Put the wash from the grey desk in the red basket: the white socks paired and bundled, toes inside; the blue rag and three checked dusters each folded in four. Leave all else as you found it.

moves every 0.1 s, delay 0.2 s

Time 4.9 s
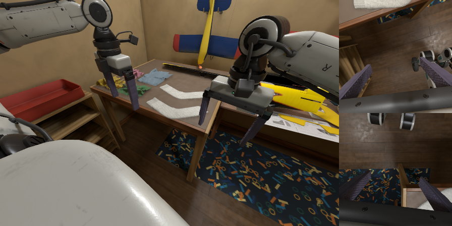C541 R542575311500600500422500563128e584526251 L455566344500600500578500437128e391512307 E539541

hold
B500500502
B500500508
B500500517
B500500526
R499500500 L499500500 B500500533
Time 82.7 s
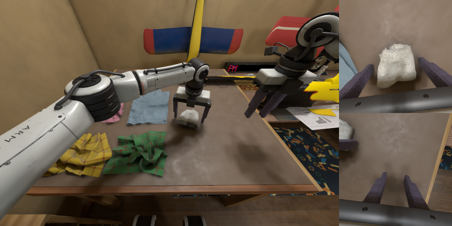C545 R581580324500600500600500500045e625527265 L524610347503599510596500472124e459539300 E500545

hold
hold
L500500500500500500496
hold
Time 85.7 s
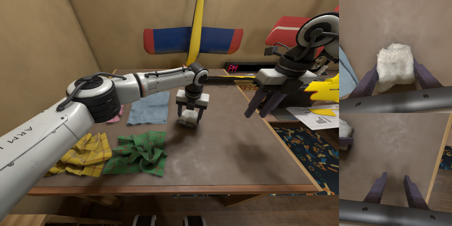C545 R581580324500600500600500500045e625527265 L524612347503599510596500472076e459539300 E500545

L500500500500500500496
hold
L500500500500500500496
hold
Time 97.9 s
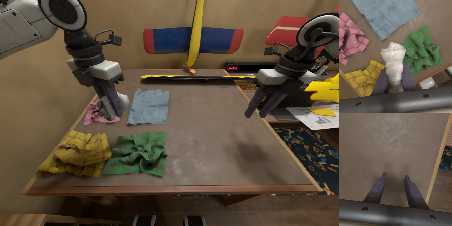C545 R581580324500600500600500500045e625527265 L448570319500600501591500460022e387524281 E500545

L486499495
hold
hold
hold
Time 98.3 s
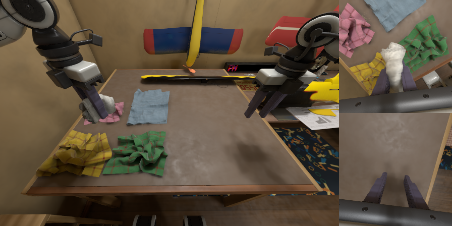C545 R581580324500600500600500500045e625527265 L441570316501600500591500458022e382524276 E500545

hold
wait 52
B500500502
B500500505
L500500500500501500500 B500500508
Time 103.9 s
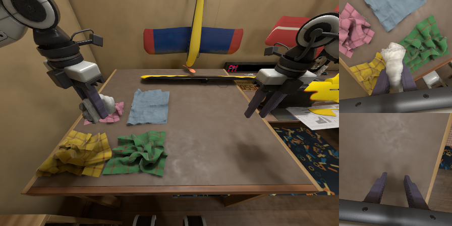C545 R581580324500600500600500500045e625527265 L442570317500600500591500458022e382524276 E500545

B500500510
B500500511
B500500513
B500500515
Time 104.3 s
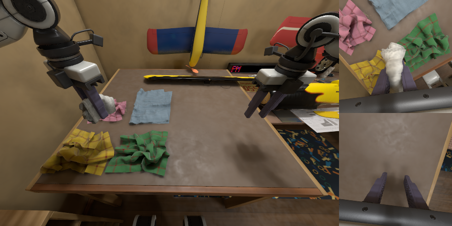C545 R581580324500600500600500500045e625527265 L442570317500600500591500458022e382524276 E500545

B500500516
B500500516
B500500516
B500500516
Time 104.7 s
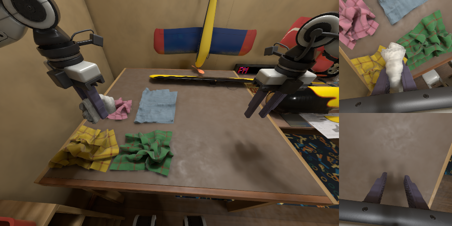C545 R581580324500600500600500500045e625527265 L442570317500600500591500458022e382524276 E500545

B500500515
B500500514
B500500513
B500500511
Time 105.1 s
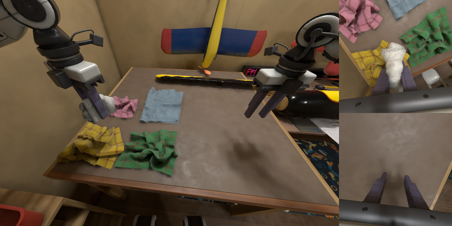C545 R581580324500600500600500500045e625527264 L442570317500600500591500457022e382524277 E500545

B500500509
B500500507
B500500504
B500500502
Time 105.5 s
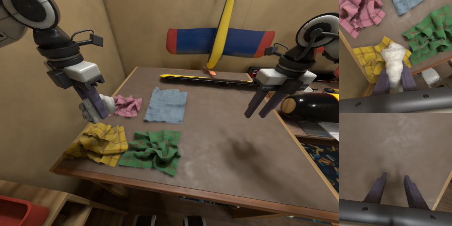C545 R581580324500600500600500500045e625527265 L442570317500600500590500457022e382524276 E500545

B500500502
B500500503
B500500505
B500500508
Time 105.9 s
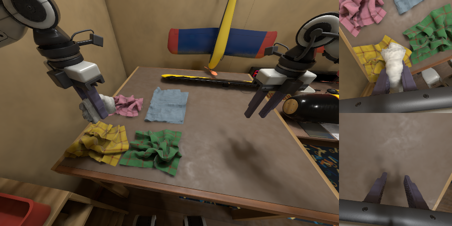C545 R581580324500600500600500500045e625527265 L442570317500600500590500457022e382524276 E500545

B500500510
B500500512
B500500514
B500500515
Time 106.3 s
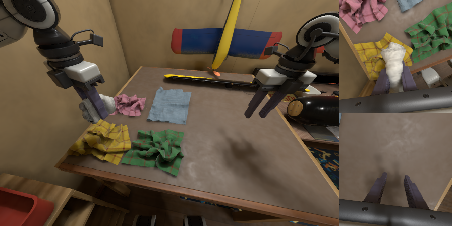C545 R581580324500600500600500500045e625527265 L442570317500600500590500457022e382524276 E500545

L499500500500499500500 B500500516
B500500516
B500500516
B500500516
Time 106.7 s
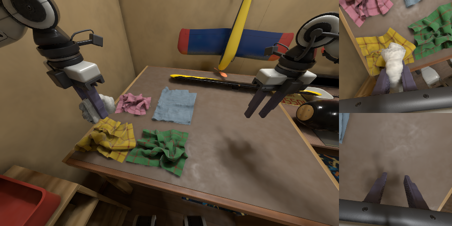C545 R581580324500600500600500500045e625527265 L441570317500600500591500458022e382524276 E500545

B500500516
B500500515
B500500513
B500500512
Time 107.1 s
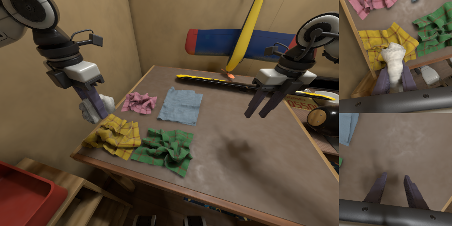C545 R581580324500600500600500500045e625527264 L441570317500600500591500458022e382524276 E500545

B500500510
B500500508
B500500505
B500500503
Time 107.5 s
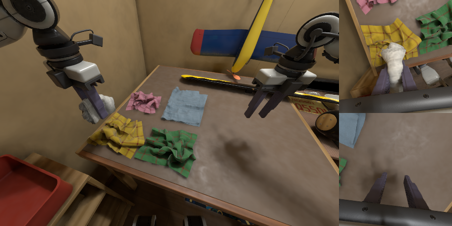C545 R581580324500600500600500500045e625527265 L441570317500600500591500458022e382524276 E500545

hold
B500500502
B500500504
B500500507
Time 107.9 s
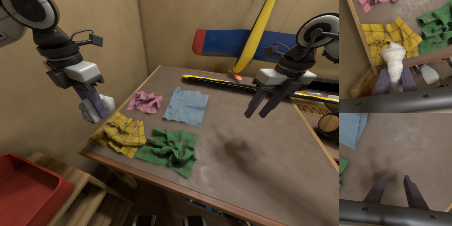C545 R581580324500600500600500500045e625527265 L441570317500600500591500458022e382524276 E500545

B500500510
B500500512
B500500513
B500500514
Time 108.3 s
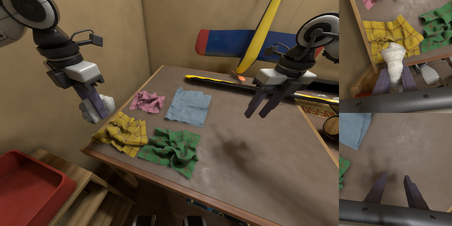C545 R581580324500600500600500500045e625527265 L441570317500600500591500458022e382524276 E500545

B500500515
B500500516
B500500517
B500500516
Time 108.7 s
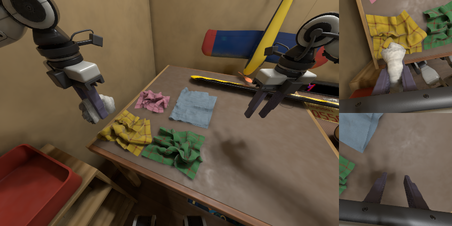C545 R581580324500600500600500500045e625527265 L441570317500600500591500458022e382524276 E500545

B500500515
B500500514
B500500513
L500500500500500500506 B500500511
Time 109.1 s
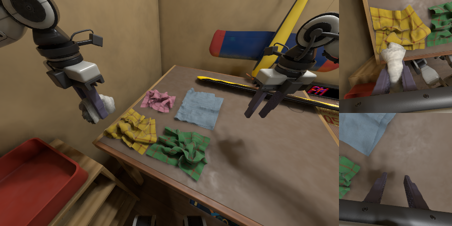C545 R581580324500600500600500500045e625527265 L441570317500600500591500458022e382524276 E500545

B500500509
B500500507
B500500505
hold
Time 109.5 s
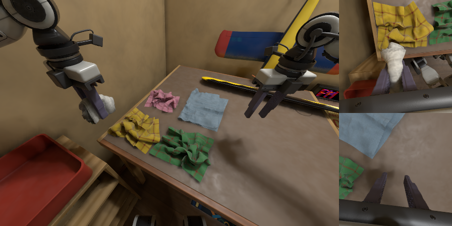C545 R581580324500600500600500500045e625527265 L441570317500600500591500457022e382524276 E500545

B500500501
B500500503
B500500506
B500500509
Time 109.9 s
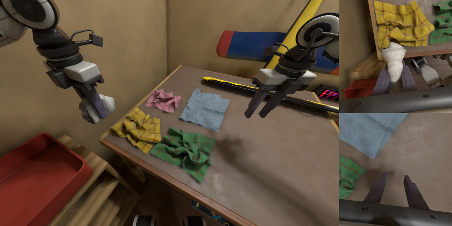C545 R581580324500600500600500500045e625527265 L441570317500600500591500458021e382524276 E500545

B500500511
B500500512
B500500513
B500500515
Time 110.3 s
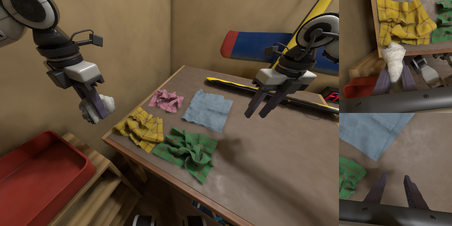C545 R581580324500600500600500500045e625527264 L441570317500600500591500458021e382524276 E500545

B500500516
B500500517
B500500516
B500500516
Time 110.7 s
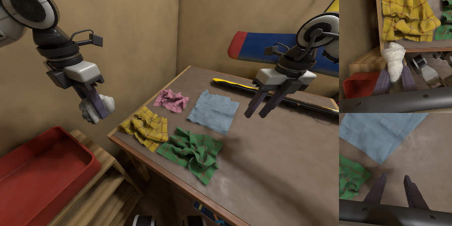C545 R581580324500600500600500500045e625527264 L441570317500600500591500457021e382524277 E500545

B500500515
B500500514
B500500512
B500500510
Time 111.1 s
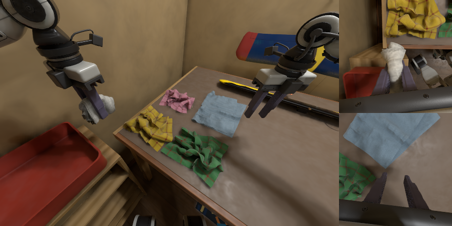C545 R581580324500600500600500500045e625527264 L441570317500600500591500457021e382524276 E500545

B500500508
B500500505
B500500503
hold
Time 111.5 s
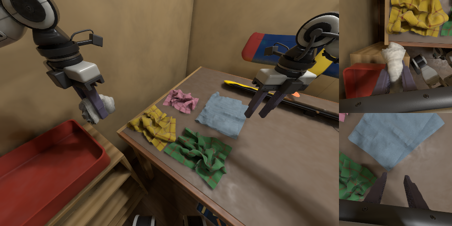C545 R581580324500600500600500500045e625527265 L441570317500600500591500458021e382524276 E500545

B500500502
B500500504
B500500507
B500500509
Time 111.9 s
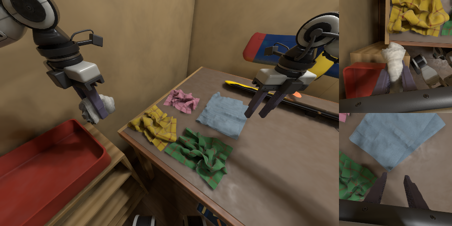C545 R581580324500600500600500500045e625527265 L441570317500600500591500458021e382524276 E500545

B500500511
B500500513
B500500514
B500500515
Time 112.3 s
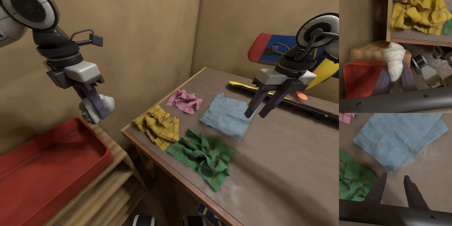C545 R581580324500600500600500500045e625527264 L441570317500600500591500457021e382524277 E500545

B500500516
B500500516
B500500516
B500500516
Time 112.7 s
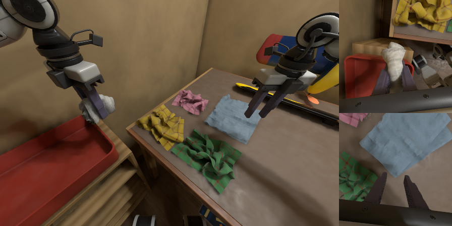C545 R581580324500600500600500500045e625527264 L441570317500600500591500457021e382524277 E500545

B500500516
B500500515
B500500513
B500500511
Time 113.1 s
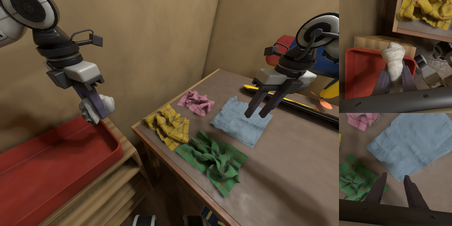C545 R581580324500600500600500500045e625527264 L441570317500600500591500457021e382524276 E500545

B500500510
B500500508
B500500506
hold
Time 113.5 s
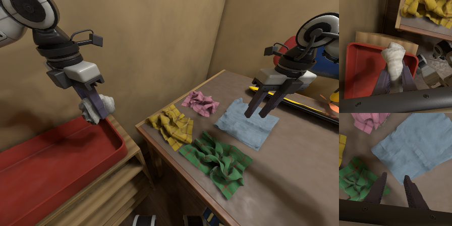C545 R581580324500600500600500500045e625527265 L441570317500600500591500458021e382524276 E500545

hold
B500500502
B500500505
B500500507
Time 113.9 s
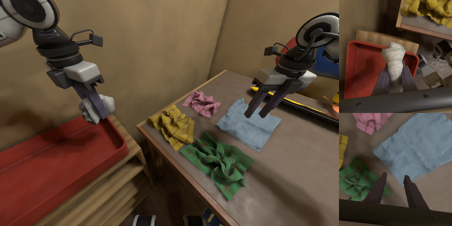C545 R581580324500600500600500500045e625527265 L441570317500600500591500457021e382524276 E500545

B500500508
B500500510
B500500513
B500500514
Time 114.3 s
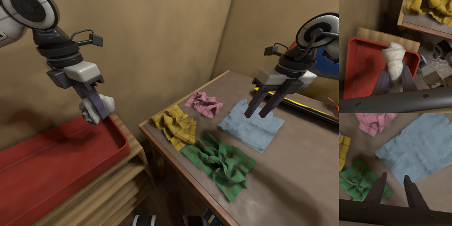C545 R581580324500600500600500500045e625527264 L441570317500600500591500457021e382524277 E500545

B500500515
B500500516
B500500516
B500500516
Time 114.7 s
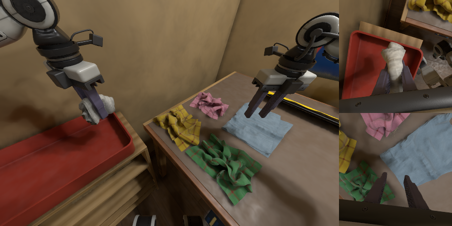C545 R581580324500600500600500500045e625527265 L441570317500600500591500457021e382524276 E500545

B500500516
B500500516
B500500515
B500500513
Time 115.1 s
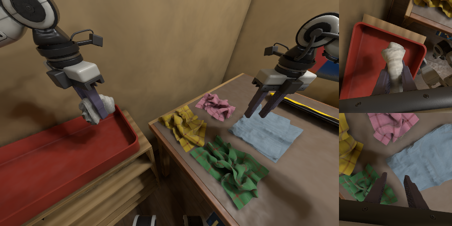C545 R581580324500600500600500500045e625527264 L441570317500600500591500457021e382524277 E500545

B500500512
B500500510
B500500508
B500500506
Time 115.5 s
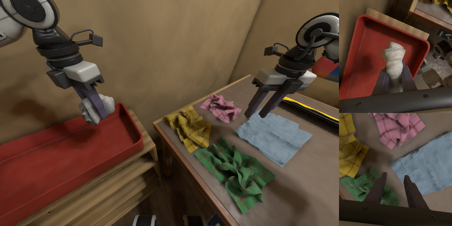C545 R581580324500600500600500500045e625527265 L441570317500600500591500458021e382524276 E500545

hold
B500500501
B500500503
B500500508
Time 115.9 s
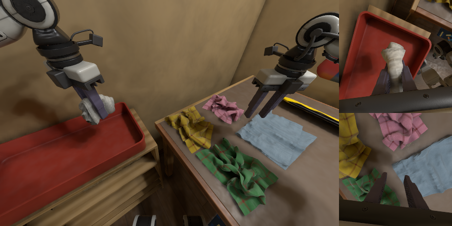C545 R581580324500600500600500500045e625527265 L441570317500600500591500458021e382524276 E500545

B500500512
B500500514
B500500513
B500500510
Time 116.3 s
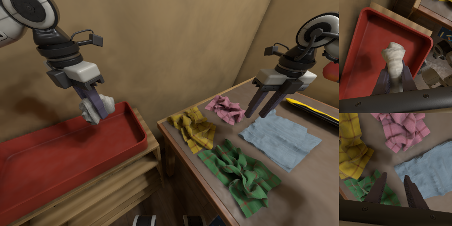C545 R581580324500600500600500500045e625527264 L441570317500600500591500458021e382524277 E500545

B500500506
hold
hold
hold
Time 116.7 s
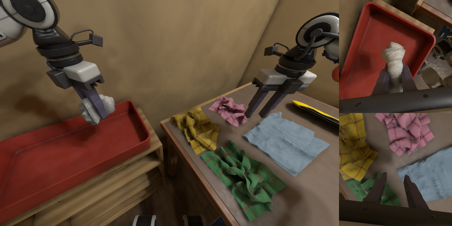C545 R581580324500600500600500500045e625527265 L441570317500600500591500457021e382524276 E500545

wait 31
L489500493500503500500
L477501485500506500500
L468502478500508500500
L463502474500510500500
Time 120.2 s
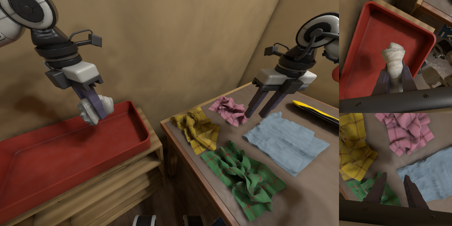C545 R581580324500600500600500500045e625527265 L436570313501600500588500453021e378525271 E500545

L459502472499511500500
L456503471499512501500
L456504470500512501500
L457504470500512500500
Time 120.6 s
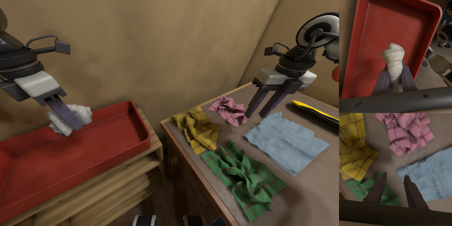C545 R581580324500600500600500500045e625527265 L419571301501600500579500439021e367530253 E500545

L459505472499511500500
L461507473499511501500
L462512472500511501500
L462516472500510501500
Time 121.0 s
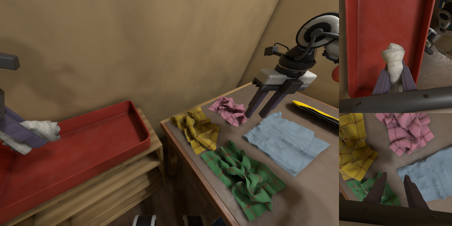C545 R581580324500600500600500500045e625527265 L400574289501600500567500426021e362535230 E500545

Re500499500 L465520474500510500500e504511454
L470523477500509500500
L479525483500507501500
L488526490500505501500
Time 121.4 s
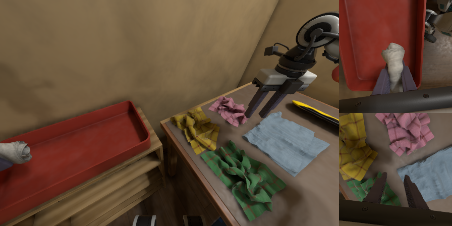C545 R581580324500600500600500500045e625527265 L386581278501600501557500418021e363539209 E500545

L494529494500504501500
L497532496500503500500
L498531497e503501491
L499527499500501500500e502503495
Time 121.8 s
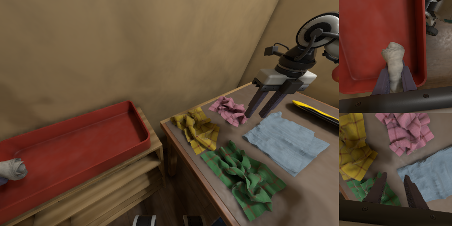C545 R581580324500600500600500500045e625527265 L381596273500600500551500414021e365539201 E500545

L499523500
L500519500
L500516499
L500511500
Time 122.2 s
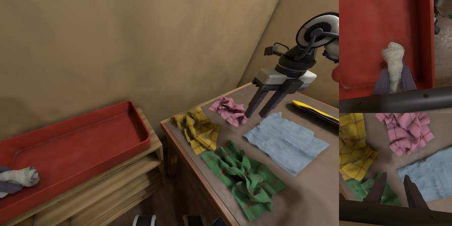C545 R581580324500600500600500500045e625527265 L380606273501600500551499414021e365540200 E500545

L500506500
hold
hold
hold
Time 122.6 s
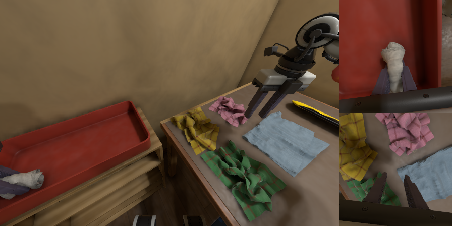C545 R581580324500600500600500500045e625527265 L380610273500600500551500414021e365539200 E500545

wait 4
L500501501500501500510
L500502501500501500508
L499503500
L499503500500500500519
hold
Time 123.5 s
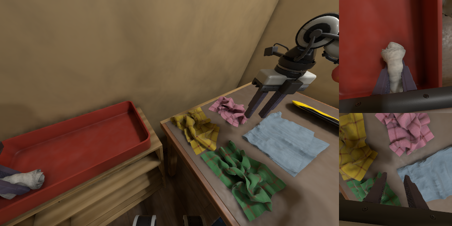C545 R581580324500600500600500500045e625527265 L380610273501600500550500413032e365539200 E500545

hold
hold
hold
L500500501
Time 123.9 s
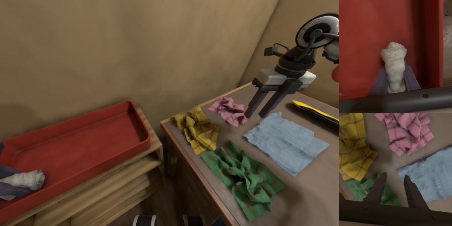C545 R581580324500600500600500500045e625527265 L380611273501600500550500413040e365539200 E500545

L500500501500500500512
hold
L500500500500500500513
hold
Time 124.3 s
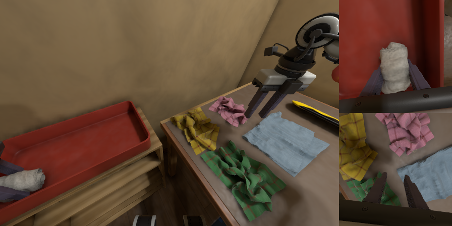C545 R581580324500600500600500500045e625527265 L380611274501600500550500414062e365539200 E500545

L500500500500500500512
hold
L499499501500500500512
hold
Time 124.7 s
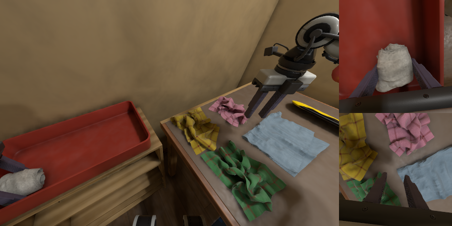C545 R581580324500600500600500500045e625527265 L380611274501600500550500413087e365539200 E500545

L500499500500500500507
L500498500
L500495501
L500487501
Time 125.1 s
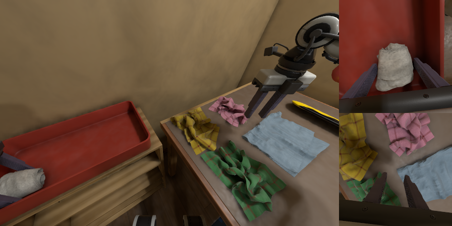C545 R581580324500600500600500500045e625527265 L380610274501600500550500413096e365539200 E500545

L501478501500500500503
L501471500
L502468501e498503505
L504467504e497504512
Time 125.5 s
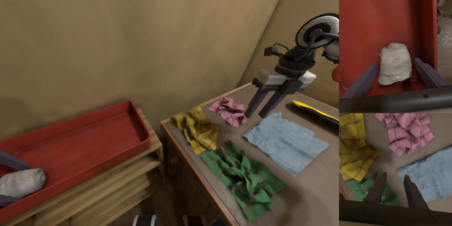C545 R581580324500600500600500500045e625527265 L380599274501600500550500414099e365539201 E500545

L507467506500499500500
L512467510500497500500
L517467513499496500500
L518469514499496500500
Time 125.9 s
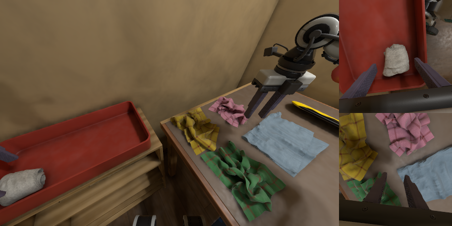C545 R581580324500600500600500500045e625527265 L385585278501600501553500415099e363540207 E500545

L515475511500497500500
L508486506
hold
hold
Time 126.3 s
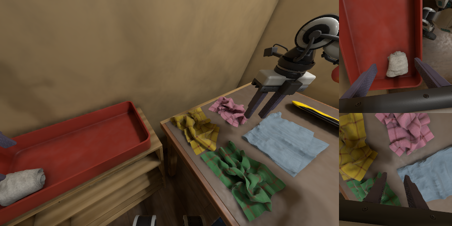C545 R581580324500600500600500500045e625527265 L390576281500600500556500417099e361538218 E500545

hold
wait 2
B500500494
B500500483
B500500471
